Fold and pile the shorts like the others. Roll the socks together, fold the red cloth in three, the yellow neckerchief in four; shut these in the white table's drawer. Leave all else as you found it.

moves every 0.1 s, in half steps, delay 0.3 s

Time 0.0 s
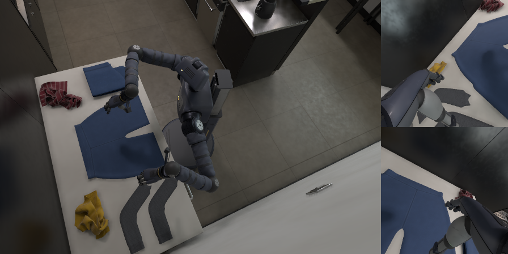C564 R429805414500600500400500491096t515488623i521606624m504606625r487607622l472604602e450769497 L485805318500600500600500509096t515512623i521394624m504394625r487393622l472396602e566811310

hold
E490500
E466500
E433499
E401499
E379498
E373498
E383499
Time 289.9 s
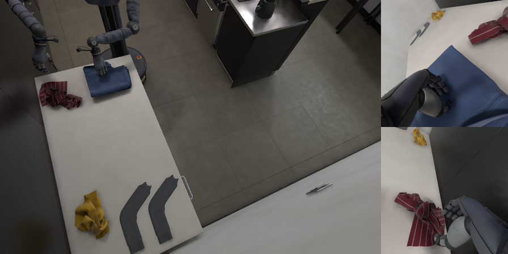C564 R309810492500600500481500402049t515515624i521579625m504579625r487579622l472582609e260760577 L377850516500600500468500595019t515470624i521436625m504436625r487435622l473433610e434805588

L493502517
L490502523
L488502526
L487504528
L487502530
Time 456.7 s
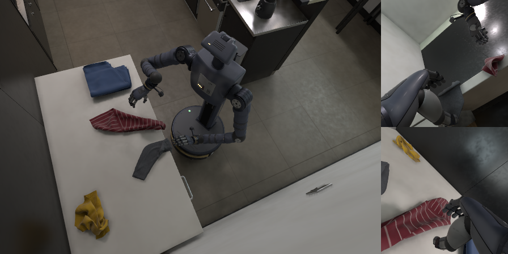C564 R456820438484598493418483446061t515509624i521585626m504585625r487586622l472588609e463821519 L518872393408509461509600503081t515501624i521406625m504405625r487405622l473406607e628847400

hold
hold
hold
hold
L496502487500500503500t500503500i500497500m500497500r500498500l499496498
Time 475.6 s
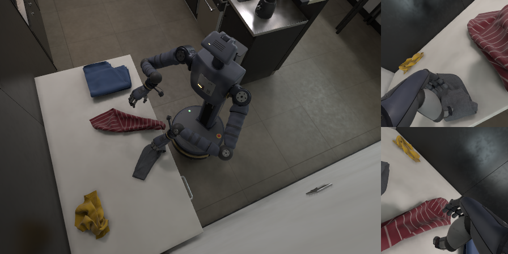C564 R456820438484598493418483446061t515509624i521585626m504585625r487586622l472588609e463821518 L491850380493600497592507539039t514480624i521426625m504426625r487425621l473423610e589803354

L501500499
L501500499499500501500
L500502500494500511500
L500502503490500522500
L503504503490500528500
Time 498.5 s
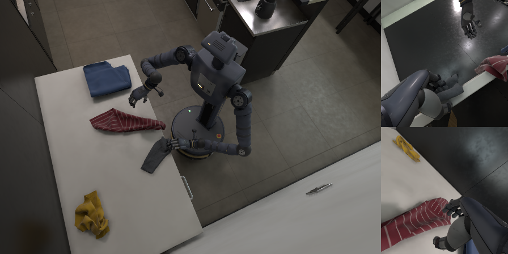C564 R456820438484598493418483446061t515509624i521585626m504585625r487586622l472588609e463821519 L508865386411543487543590506027t515473624i521432625m504430625r488431622l473429609e626826368

Lt499519504i500493502r500498500
Lt500508502i500497501
L500500500t500501501i500500499
Lt500498500i500501500
Li500501500
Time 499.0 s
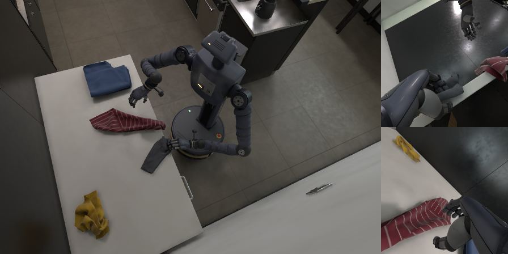C564 R456820438484598493418483446061t515509624i521585626m504585625r487586622l472588609e463821519 L508865386410543488542590505029t515475624i521431626m504432625r488432622l473430609e626826368

Lm499500500
Lt500497499i500501499r500505500l500505500
L500496500502500496500t501488497i500506498m500503499r500506500
L499494501502500493500t500495500i500505500m500505500l500505500
L499492501500500492500i500502501
L499494501t499501501i500502501m500504500r500506500l500505500
L497494500t499497500i500504500m500505500l500505500
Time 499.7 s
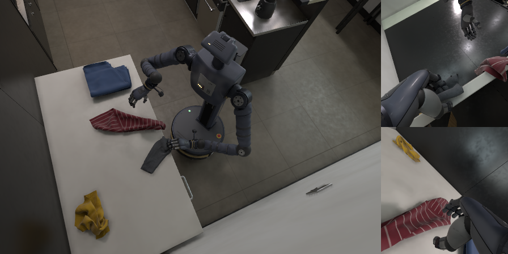C564 R456820438484598493418483446061t515509624i521585626m504585625r487586622l472588609e463821519 L508864386411544488544590506018t516468623i521435624m504433625r488436622l473434609e626826368

L497496500t500496500i500505500m500505500r500506499l500505500
Lt500496500i500505500m500505500r500507499l500505500
Lt500496500i500505500m500506500l500505500
L500500500t500495500i500506500m501506500r500505500l500505500
Lt500495500i500506500m501507500r500506500l500505500
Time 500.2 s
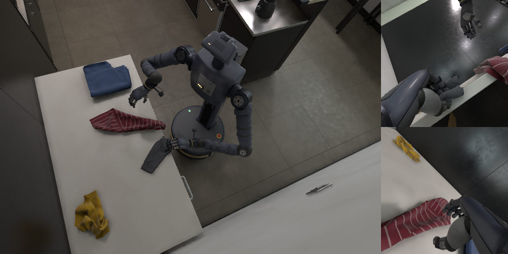C564 R456820438484598493418483446061t515509624i521585626m504585625r487586622l472588609e463821519 L508863386413547488547588506012t515466624i521440625m504439626r487442622l473440609e627825367

Lt500494499i500507499m500508498r500506500l500505500
Lt500497499i500509498m500509498r500506499l500505500
Li500509498m500503498
Lt502480493i499511496m501507496
Lt504463484i497518492m501511494
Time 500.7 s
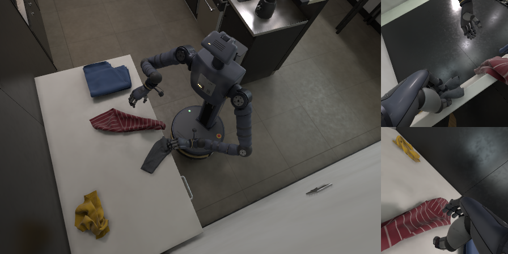C564 R456820438484598493418483446061t515509624i521585626m504585625r487586622l472588609e463821519 L508863386412547488546588506006t515465626i521444627m504443627r487448623l473448609e627825367

Lt506452473i496525487m501516492
hold
Li492524487
Li495526486r501503499
L501502499502498496500
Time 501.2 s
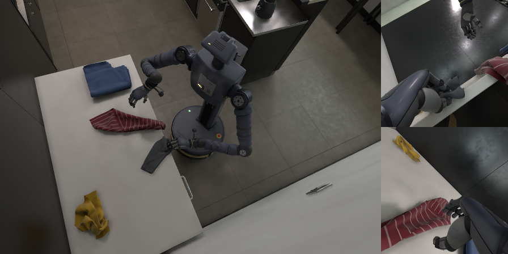C564 R456820438484598493418483446061t515509624i521585626m504585625r487586622l472588609e463821519 L508862386412547488546589506001t513461624i525447626m501444627r486450623l473451609e627825367

L500494500502498493500
L500486500502498487500
L499478499504498480500
L499470499504496475500e511478485
L496462498506494471500
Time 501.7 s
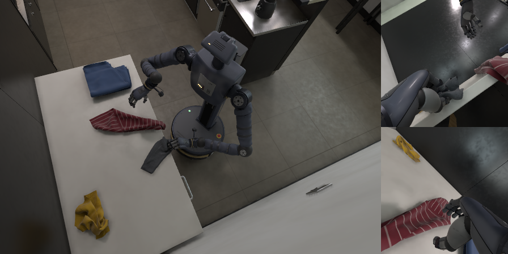C564 R456820438484598493418483446061t515509624i521585626m504585625r487586622l472588609e463821519 L508862386413548487548587506000t512460624i522446626m500444627r487450623l473451609e628825367

L494464500507492469500
L493466501507492469500
L494472500509490468500
L493476498509486468500
L492478497509486468500
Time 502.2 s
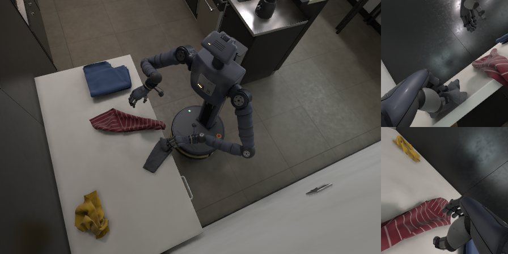C564 R456820438484598493418483446061t515509624i521585626m504585625r487586622l472588609e463821519 L507855386427567486566574513000t512459624i522446626m500444627r487451622l473451609e629819363

L489478497510486466500
L487480495510484466500
L487482495510484469500
L486484494511484471500e438468483
L486488491511486471500
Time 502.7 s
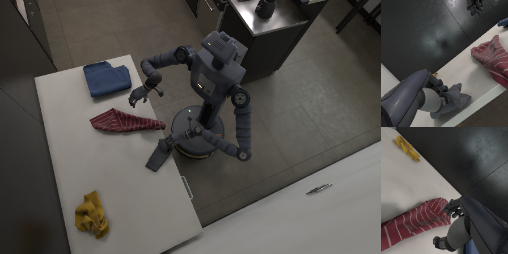C564 R456820438484598493418483446061t515509624i521585626m504585625r487586622l472588609e463821519 L506848385451586485582551526000t512459624i522447626m500444627r487451622l473451609e618810355

L485492489511486471500
L485496489514486471500
L482498489515484472500
L481500488515484472500
L481500485514484474500
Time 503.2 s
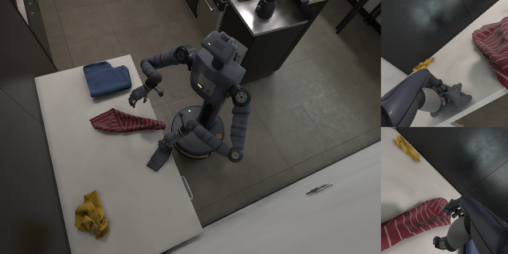C564 R456820438484598494418483446061t515509624i521585626m504585625r487586622l472588609e463821518 L503845383478597490588524541000t512459624i522447626m500444627r487452622l473451609e602803351

L480500483515482475500
L478500482517480474500
L477502481518482475500
L477502481519482477500t509458475i497526487m505517492e456484511
L480504481519482477500
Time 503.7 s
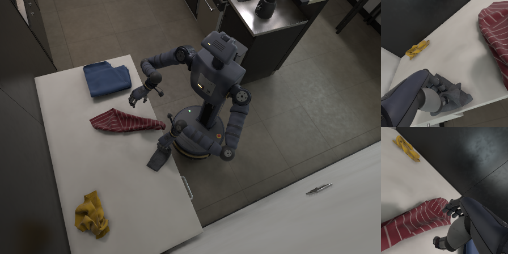C564 R456820438484598493418483446061t515509624i521585626m504585625r487586622l472588609e463821518 L499845380503600502583496556000t512460624i522447626m500444627r487452622l473451609e589799352

L480504481518484478500
L481510482519484480500t509457474i497527486
L482514481521484481500
L484520479522484480500
L484526479522484480500
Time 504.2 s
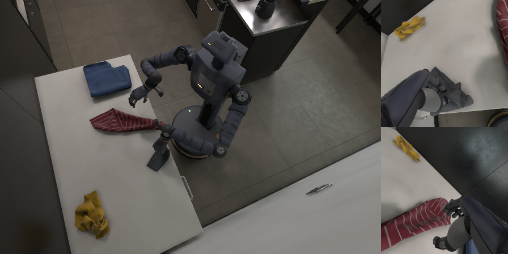C564 R456820438484598493418483446061t515509624i521585626m504585625r487586622l472588609e463821519 L494846376523595522569468565000t512460624i522448626m500445627r487452622l473451609e577796355

L482530481521482481500
L484530482521482484500
L487528482519486485500
L492524485515488489500
L493516490510492493500
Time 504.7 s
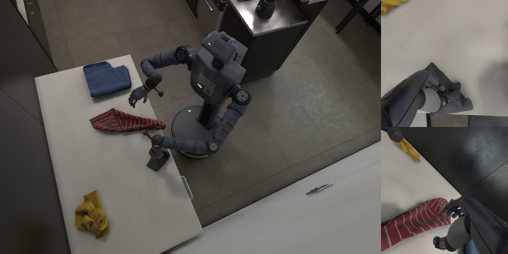C564 R456820438484598494418483446061t515509624i521585626m504585625r487586622l472588609e463821519 L490851372535582545551443565000t512460624i521448626m500445627r487452622l473451609e567797361

L495510494507494496500
L497504497
hold
hold
hold
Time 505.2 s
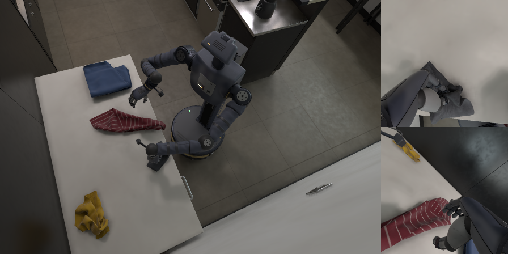C564 R456820438484598493418483446061t515509624i521585626m504585625r487586622l472588609e463821519 L488857369537572559538431561000t512460624i521448626m500445627r487452622l473451609e559797367

hold
R502504496499496501500i500499500r500499500l500499500
R505508493496492501500t500502500i500498500m500498500r500498500l500498500
R509512489494486503500t500507500
R511516485493482504500t500503500i500498500m500497500r500497500l500497500
R512520481491476505500t500508500i500496500m500497500r500497500
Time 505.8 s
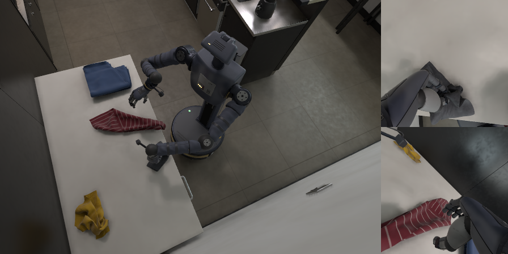C564 R457821438484598492419482444060t515509624i521584626m504584625r487585622l472586609e464822520 L488857369537572559539431561000t512460624i521448626m500445627r487452622l473451609e559798367

R514524477490472504500t501517498i500490499m500494499r500496500l500497500
R515526475488470505500t500501500i500499500m500499500l500498500
R517528474488468505500t501508499i500495500m500495500r500496500l500497500
R515526475488468505500t499493501i500501500m500498500
R515526475487470504500t500497501i500497500m500497500r500496500l500496500
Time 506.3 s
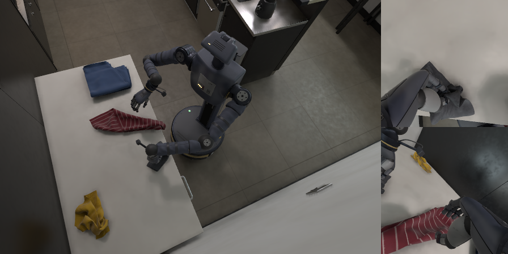C564 R459826432483597482432475431040t515523624i521577625m504579625r487581622l472583609e466822527 L488857369537572559539431561000t512460624i521448626m500445627r487452622l473451609e559798367

R515526475486470505500m500498500
R512526475487470506500t500501500i500497500m500497500r500496500l500497500
R512526475488470505500t500508499i500496500m500499500l500498500
R514526474488470505500t500503500m500497500r500497500l500497500
R515528472488468505500t500508499i500495499l500497500
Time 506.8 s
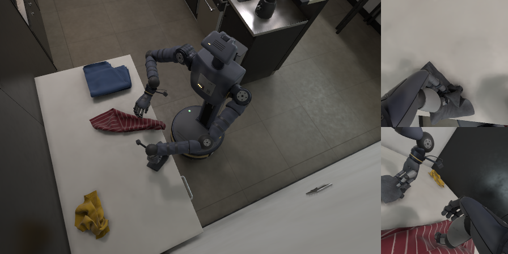C564 R464833424486593466459463417042t515519625i521575625m504575625r487575622l472578609e471820538 L488857369537572559539431561000t512460624i521448626m500445627r487452622l473451609e559798367

R514526474488470505500t501516496i500491498m500494499r500497500l500496500
R511520479488474505500t500501500i500499500m500499500
R509518483490480504500t500505499i500496500m500498500
R506514486494484503500t499492502i500503501
R506510489496488501500
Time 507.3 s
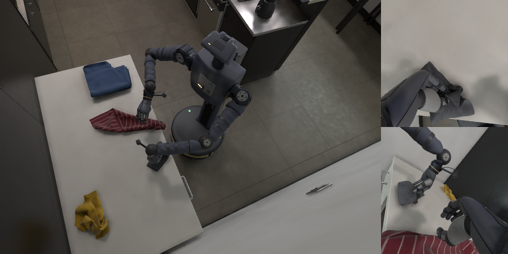C564 R467840418492589455482454413021t516532622i521566624m504570625r487571622l472573609e470818540 L488857369537572559539431561000t512460624i521448626m500445627r487452622l473451609e559798367

Rt500494501
hold
hold
hold
L501496501496502501500
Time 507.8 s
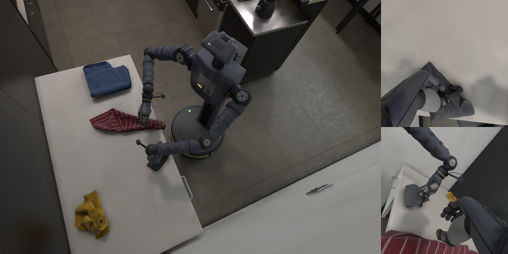C564 R469842415495586450492450414030t515525624i521569625m504569625r487570622l472572609e468816539 L488857369537572559539431561000t512460624i521448626m500445627r487452622l473451609e559798367

L504490504491504505500
L507482507487504509500
L509478510485504511500
L511474512480506513500
L512474516475508517500e537492472
R500500500 L513480518474508519500e538490473
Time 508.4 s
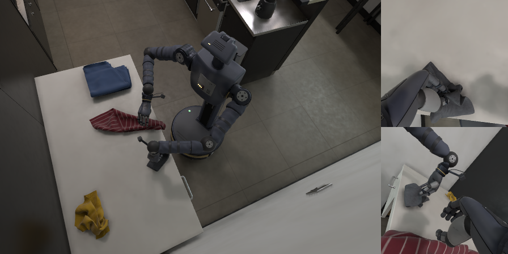C564 R469842415495586450492450414030t515524624i521569625m504569625r487570622l472572609e468816540 L489854370534579551544439566000t512460624i521448626m500445627r487452622l473451609e564798363

L518488519475508517500
L518494519476508519500
L519500521476506519500
L520502522476506519500
L522504524475506520500
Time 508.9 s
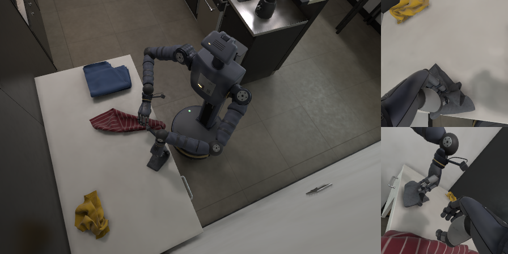C564 R469842415495586450492450414030t515524624i521569625m504569625r487570622l472572609e468816539 L492850373524592531556461573000t512460624i521448626m500445627r487452622l473451609e572796358

L522506524475506520500
L522508524475506520500
L522508524476504522500
L520510522476504522500e517514498
L520512522476504522500e514514501
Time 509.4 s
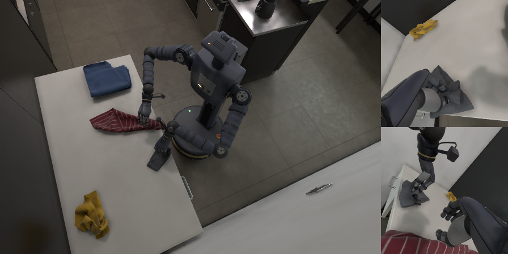C564 R469842415495586450492450414030t515524624i521569625m504569625r487570622l472572609e468816539 L496851379507599507565490575000t512460624i521448626m500445627r487452622l473451609e581799355

L520512519476504522500
L519514518476504522500
L516518518476504522500
L515516516479504519500m505518491
L512514513482504516500
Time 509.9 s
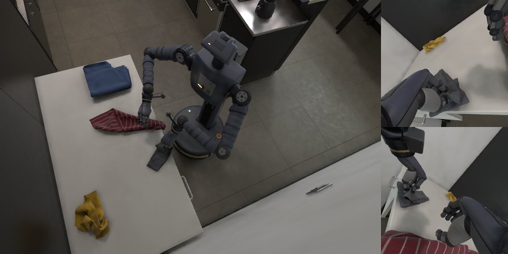C564 R469842415495586450492450414030t515524624i521569625m504569625r487570622l472572609e468816539 L501854384484597483567523571000t512459624i522447626m500444627r487452622l473451609e586805356

L510512508487504512500t509457474
L508510506491502508500t509457475i497527487e501506501
L505506506494500505500t507467483i498520491m504514493r500499500l499497500
L503504506497500506500t505485495i499508496m504508496r500496500l500495500
L503502503t504504500i500494499m504497497r500492500l500489500
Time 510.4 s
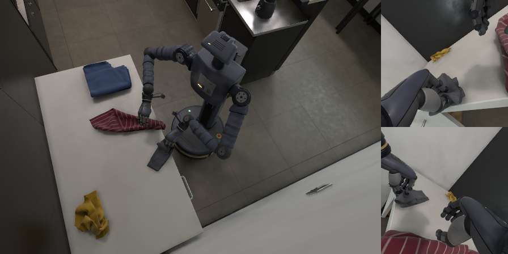C564 R469842415495586450492450414030t515524624i521569625m504569625r487570622l472572609e468816539 L504857386471591471565541564000t512459624i522447626m500444628r487452622l473451609e588809357

L504502502499500501500t504501500i500499499m503502497r501495499l500495500
L503502503t503510500i499492498m502495497r501492499l500491500
Lt501506500i500496499m501498499l500495500
Lt501511500i500490499m501491499r500490500l500493500
Lt500505500i500495501r500494500l500495500
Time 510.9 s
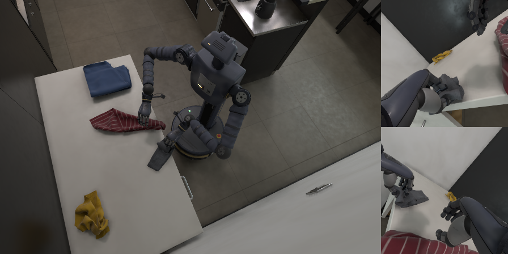C564 R469842415495586450492450414030t515524624i521569625m504569625r487570622l472572609e468816539 L505858387468589468563545563006t515464624i521443625m504442625r488444621l472442609e588811358

L501500501t499505500i500495501m500491500r500493500l500493500
Lm499497501
L500500500
L499498499t500502500i500498500m499500501r500497500l500497500
L496484496504500496500i500498500
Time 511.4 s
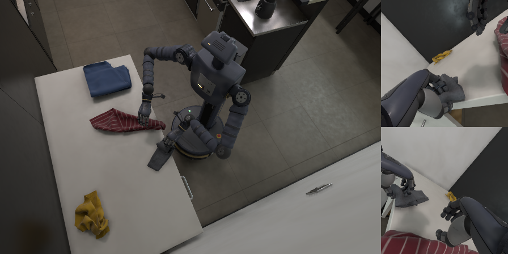C564 R469842415495586450492450414030t515524624i521569625m504569625r487570622l472572609e468816539 L505858387468589469563545563025t515473624i521434625m505432624r488434621l473432609e588811358

L495466491509500492500t500503500i500497500m500498500r500497500l500497500
L491454487510500488500
L487452485513500485500t500504500i500496500m500496500r500497500l500497500e491460484
L481460482515500484500l500497500e489460485
L475468479515500487500t500503500i500497500m500497500r500497500l500497500e489466488
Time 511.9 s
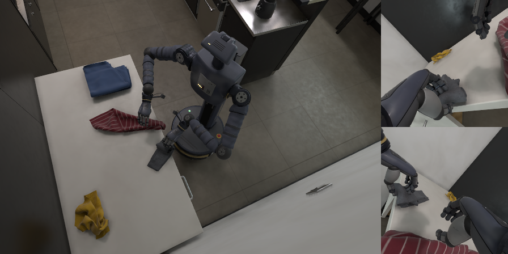C564 R469842415495586450492450414030t515524624i521569625m504569625r487570622l472572609e468816539 L504853386472592472565539565030t515476624i521431625m504430625r488430621l473428609e588809357

L470476476515500487500t500503500i500497500m500497500r500497500l500497500
L466480474513500488500
L477488483509500492500
hold
hold
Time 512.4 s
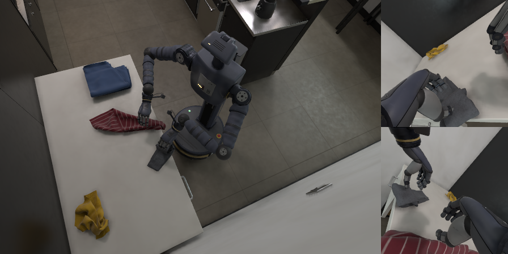C564 R469842415495586450492450414030t515524624i521569625m504569625r487570622l472572609e468816539 L497844381486598486569520569040t515481624i521425626m504425626r488425621l473423609e585799353

hold
L501500499
hold
hold
hold
hold
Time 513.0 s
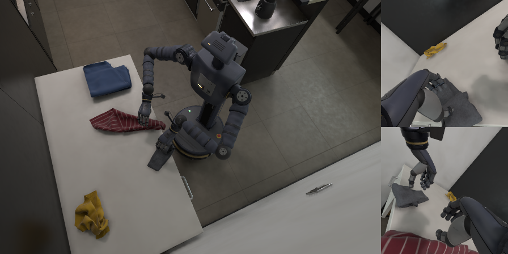C564 R469842415495586450492450414030t515524624i521569625m504569625r487570622l472572609e468816539 L496844380487598488570518570041t515481624i521425626m504425626r488425621l473423609e584798353

hold
B505500500
B517500500
B533500499
B546500499
B553500499
B553500499
B547500499
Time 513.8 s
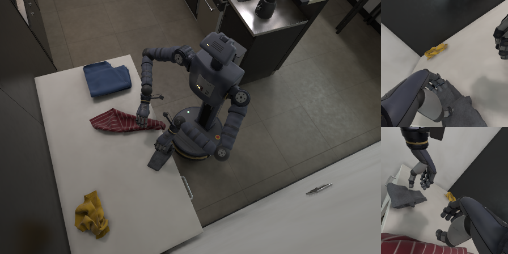C564 R465842411495586449492449414030t515524624i521569625m504569625r487570622l472572609e463816534 L492843376487598487569519569041t515481624i521425626m504425626r488425621l473423609e580798348

B535500499
B519500500
hold
hold
hold
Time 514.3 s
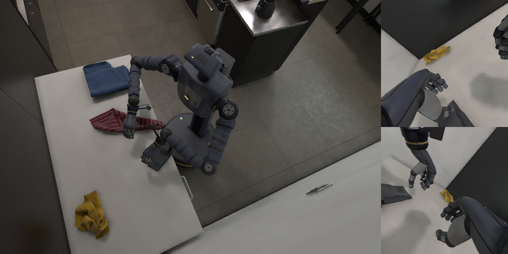C564 R446843390495587450492450414030t515524624i521569625m504569625r487570622l472572609e445816515 L473844355487598488570518569041t515481624i521425626m504425626r488425621l473423609e561798329

hold
hold
hold
hold
hold
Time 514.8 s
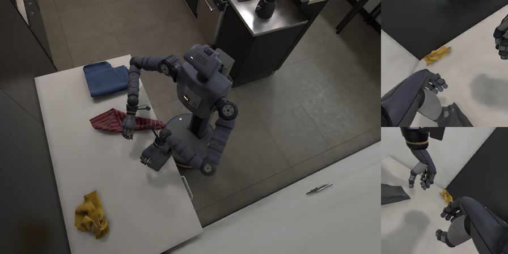C564 R446842391495586450492450414030t515524624i521569625m504569625r487570622l472572609e445816515 L473844356487598488570518569041t515481624i521425626m504425626r488425621l473423609e561798329

hold
L501500501
L511500509503498497500l500499500
L522500518506498495500t500501500i500499500m500499500r500499500
L534502528509496492500
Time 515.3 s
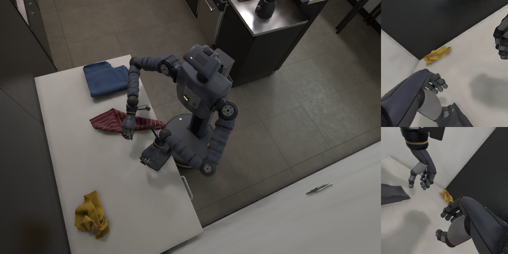C564 R446842391495586450492450414030t515524624i521569625m504569625r487570622l472572609e445816515 L473844356487598488570518569041t515481624i521425626m504425626r488425621l473423609e561798329

L542504537512494489500t500502500i500498500m500498500r500498500l500498500
L551506543516494485500i500499500e503508503
L553510546519494482500t500502500i500498500m500498500r500498500l500498500e503508503
L549514542521494481500e503510503
L541518536521496481500t500502500i500498500r500498500l500498500
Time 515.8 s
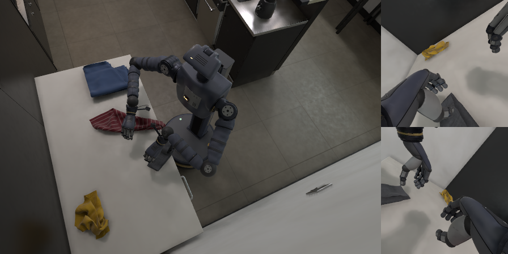C564 R446842391495586450492450414030t515524624i521569625m504569625r487570622l472572609e445816515 L480844362493600493568510572043t515482624i521424626m504424626r488424621l473421609e562800329

L530520527522496480500m500499500
L521522516522496480500
L511526509524498478500
L504532504524498478500
L500534500521500481500
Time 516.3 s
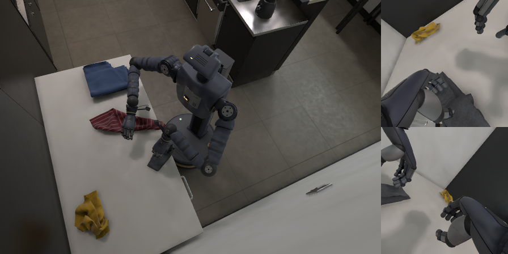C564 R446842391495586450492450414030t515524624i521569625m504569625r487570622l472572609e445816515 L493849373511598514564482575048t515485624i521421626m504421626r488421621l473418609e564803330

L500532500519500485500l500501500
L499526499515500489500
L499518499510500493500
L493510495504502496500
L488504492
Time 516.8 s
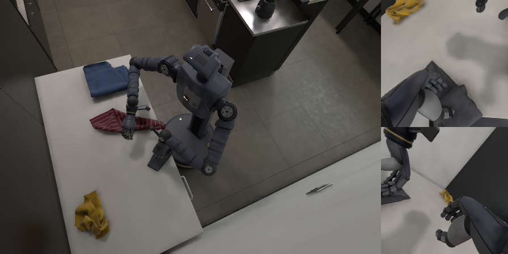C564 R446842391495586450492450414030t515524624i521569625m504569625r487570622l472572609e445816515 L495856374526591531558459570049t515485624i521421626m504421626r488421621l473418609e564806331

L479502486500502500500
L474502480500502500500
L467502476500504500500
L460502471499504501500e477486502
L456502470499504501500i500498500m501497500
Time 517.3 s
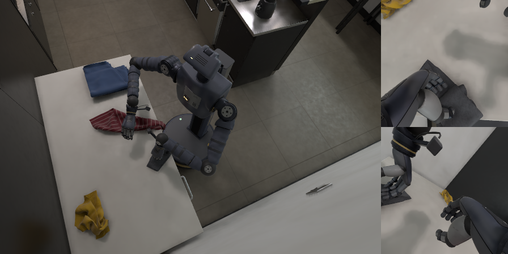C564 R446842391495586450492450414030t515524624i521569625m504569625r487570622l472572609e445816515 L492858373530589535558454567048t515485624i521422625m504423625r488421621l473419609e563807332

L456502470500506500500
L457502471500506500500
L459500470499504501500i500497500m500497501
L457502471499504501500m500497501
L456502470500504500500i500497500m500497501
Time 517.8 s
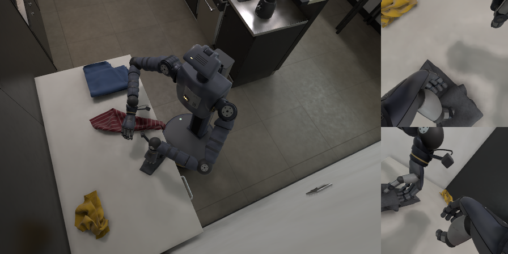C564 R446842391495586450492450414030t515524624i521569625m504569625r487570622l472572609e445816515 L482858366531589534560454565047t515485624i521423625m504423625r488421621l473419609e557804333

L456502470500504500500
L459502470500504500500m500496501
L463502474500504500500
L470502479499504501500m499496501
L478502485
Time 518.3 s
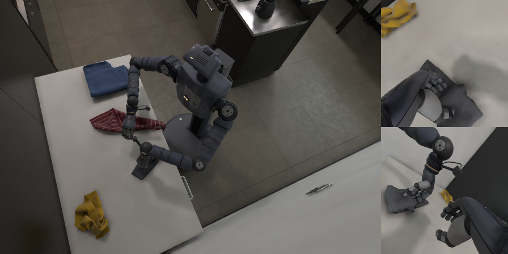C564 R446842391495586450492450414030t515524624i521569625m504569625r487570622l472572609e445816515 L471858358533589533563454562048t515485624i521422625m504422625r488421621l473419609e549802336

L485502489500502500500
L492502494i500498501
hold
hold
hold
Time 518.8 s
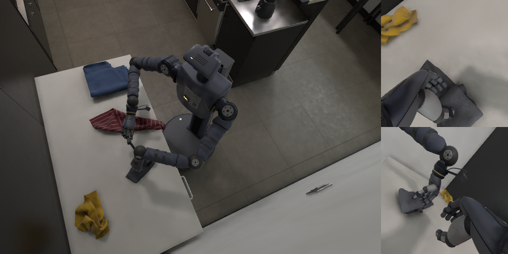C564 R446842391495586450492450414030t515524624i521569625m504569625r487570622l472572609e445816515 L464858353534589532565454561049t515485624i521421625m504422625r488421621l473419609e543801339

L500504500496498504500t501499500i500501500m500499500r500504500l500503500
L500504500491496508500t501490499i500506499m500502499r500507500l500506500
L503502500490496509500t502477496i500513498m501506499e515498489
L503502500493496510500t503464490i500519496m501510498r500504500l499504500
L501500501495498507500t504465486i499520494m500513497r500504500l499505500
L501502501499498501500t502482493i500512497m500510498r500507500l500507500
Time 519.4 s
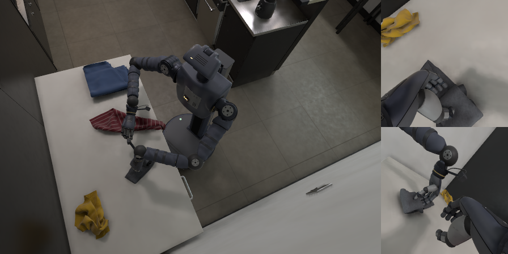C564 R446842391495586450492450414030t515524624i521569625m504569625r487570622l472572609e445816515 L463858353530591528565459563041t515480624i521425625m504423625r488426621l473423609e545801338

L500500500t500497500i500507499m500505500r500508500l500508500
L501500501501498499500t500501501i500506499m500502501
L501500501503498497500t499504502i500503500m500500501r500501500l500502500
L501502501506498495500t499511504i500498501m500498502r500498500l500498500
L503502503506498495500t499515504i500495501m500497501r500496500l500496500
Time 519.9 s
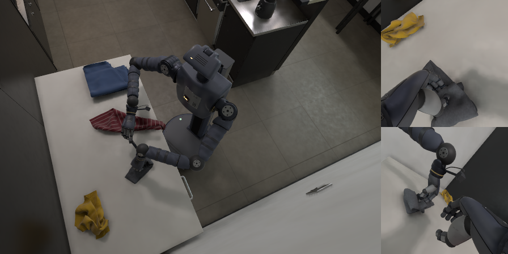C564 R446842391495586450492450414030t515524624i521569625m504569625r487570622l472572609e445816515 L463859353526593526566463566005t517456619i521437624m504435623r488434621l472432609e546801337

L503500503506498495500t499512503i500496501m500499501r500499500l500498500
L501500501507498493500t499507502
L501500501507498493500t500500501i500502501m500503501r500502500l500502500
L503502500509498492500t501488497i500505499m500502499r500505500l500505500
L501502501509498492500t502474492i500512497m500506498r500505500l500506500
